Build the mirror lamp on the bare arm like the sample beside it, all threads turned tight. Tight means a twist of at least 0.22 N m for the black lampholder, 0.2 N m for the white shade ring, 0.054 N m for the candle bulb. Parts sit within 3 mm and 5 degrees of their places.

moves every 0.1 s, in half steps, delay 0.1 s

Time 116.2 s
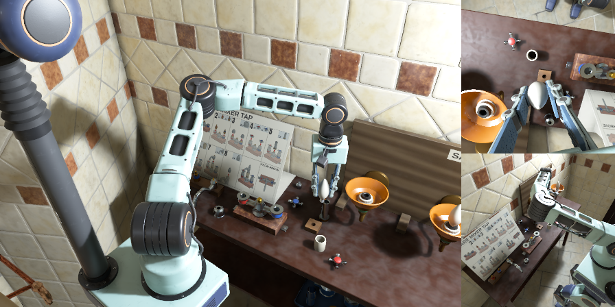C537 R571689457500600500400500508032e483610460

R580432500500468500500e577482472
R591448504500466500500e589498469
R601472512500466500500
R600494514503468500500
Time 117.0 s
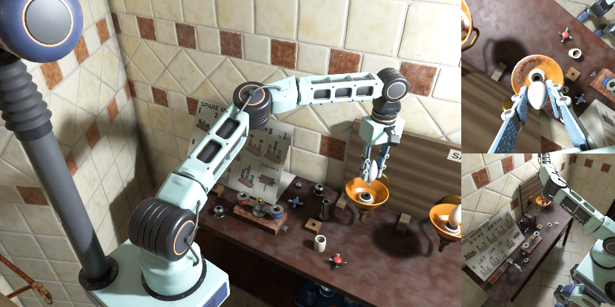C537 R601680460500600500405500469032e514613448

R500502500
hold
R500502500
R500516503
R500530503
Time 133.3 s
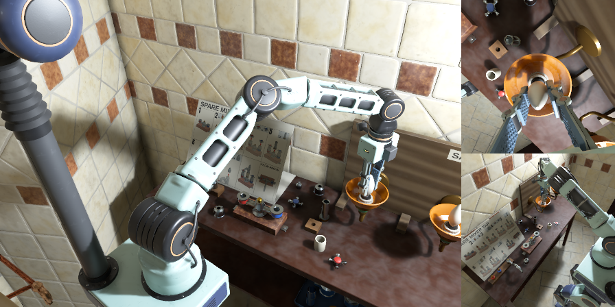C537 R601694460500600500592500539032e517607443

R500500503500606497500
R500500503500606497500
R500500503500604497500
R500500503500604497500
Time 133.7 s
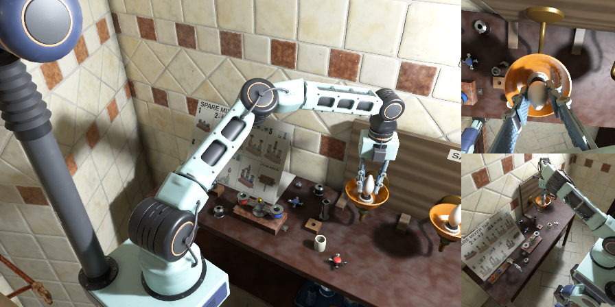C537 R601694460499600500592501460032e516610445

R500500503500606497500
R500500503498608496500
R500500503497606497500
R500500503498604499500
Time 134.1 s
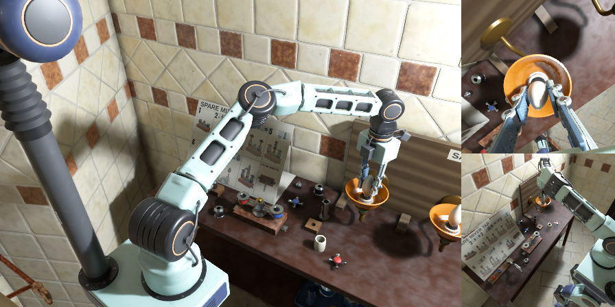C537 R601694460500600501535501406032e515613447

R500500503498606499500
R500500503498608499500
R500500503498606499500
R500500503498606499500
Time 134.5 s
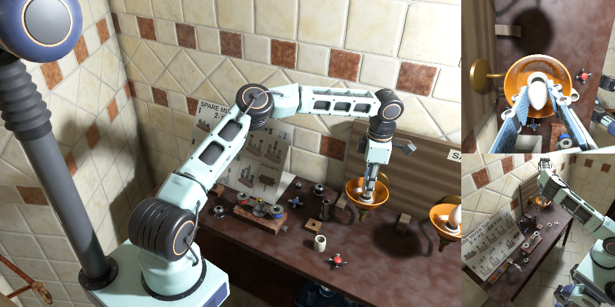C537 R601694460500600501466501406032e514615448

R500500503498604499500
R500500503498604499500
R499500502498606499500
R499500502500606500500
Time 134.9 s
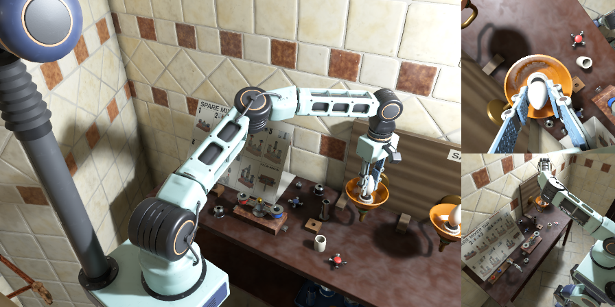C537 R601694460500600500408500460032e514618450

R499500502500606500500
R499500502500608500500e501520506
R499500502500608500500
R499500502498606499500
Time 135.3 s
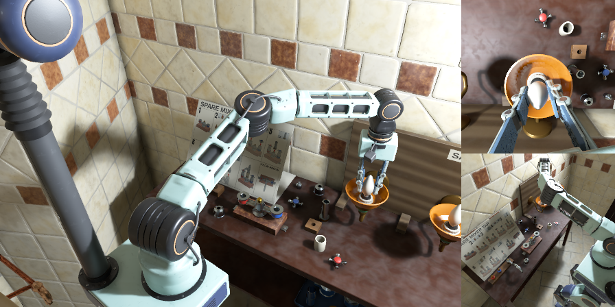C537 R602694460500600500408500539032e514621451

R499500502498606499500
R499500502498598499500
R499500502498562499500
R499500502498522499500
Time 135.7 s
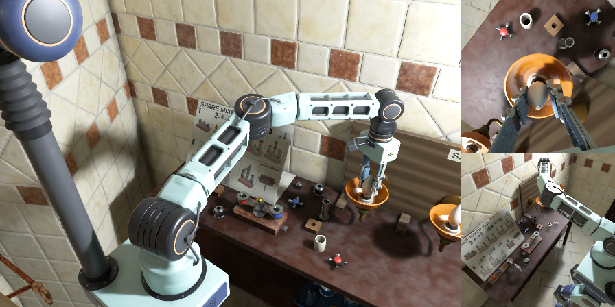C537 R602694460499600500468499595032e514624451

hold
hold
R497500503498498499512
hold
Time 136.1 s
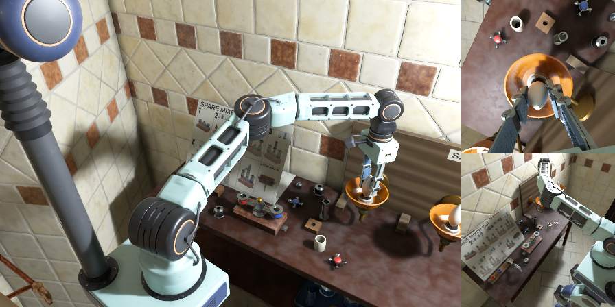C537 R602694460500600500472500596032e514624452

hold
hold
R503500497500492500500
R501500498500454500500
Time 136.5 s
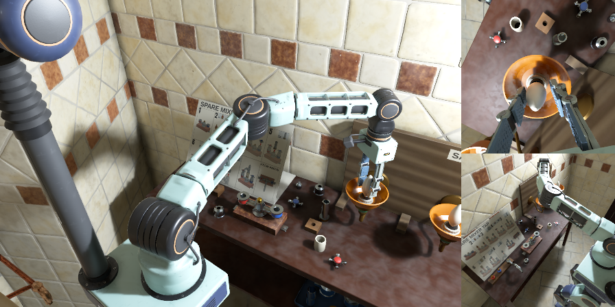C537 R601694461500600500471500596045e514624452

R501500498500416500500
R500498500500400503500
R498500499500394503500
R501500498500394500500e497496500
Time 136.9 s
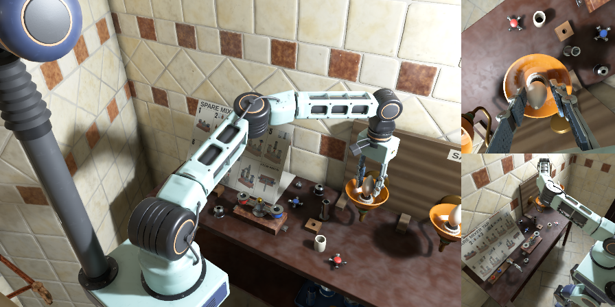C537 R601694461500600500426500568045e514622451

R500500500500394500500
R500500500500394500500
R500500500502394501500
R500500500500394503500
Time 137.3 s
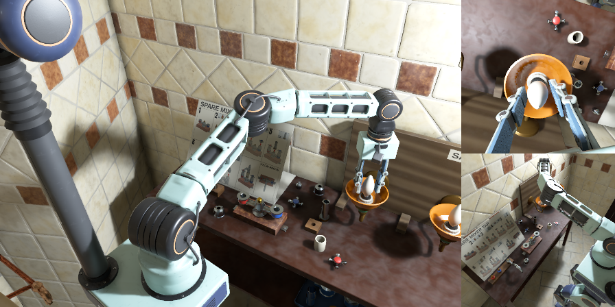C537 R602694460500600500400500494045e514620451

R500500500499394502500
R500500500500394500500
R500498500500394500500
R500500500500394500500
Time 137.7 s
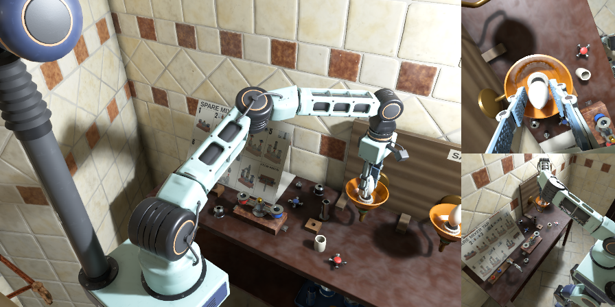C537 R601694460500600500436500423045e514617449

R500500500502394501500
R500500500500394503500e502494494
R501500498500396500500
R500500500500394500500
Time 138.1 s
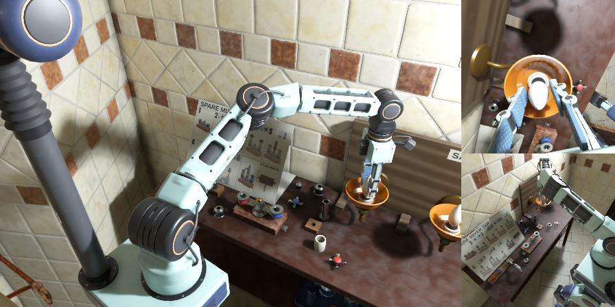C537 R602694460500600500521500402045e515614448

R499498502502394501500
R500500500500394503500
R500500500499394502500
R500500500500394500500
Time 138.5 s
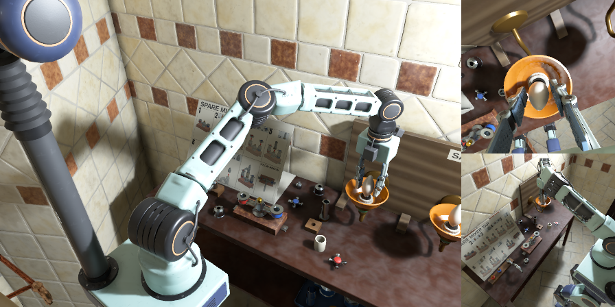C537 R601694460500600500580500440045e516611446

R501500498502394501500
R501500498502396501500
R500500500502394501500
R499498502500394500500
